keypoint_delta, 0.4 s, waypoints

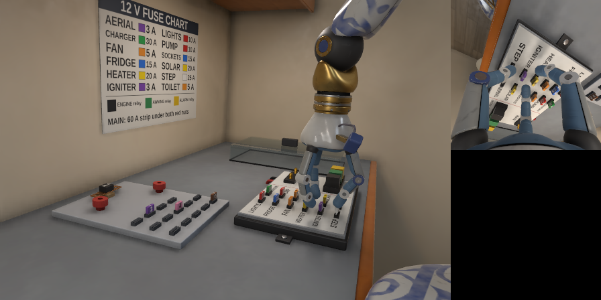R 178 195 555, 0 100 1, -91 0 42, 38, tips 0 -28 147, 23 13 147, -23 13 147. Base. Camera 254, 1 21 98, 100 -5 0

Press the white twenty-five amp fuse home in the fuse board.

R502502505504500500496500504t500500500i500501500m500500500
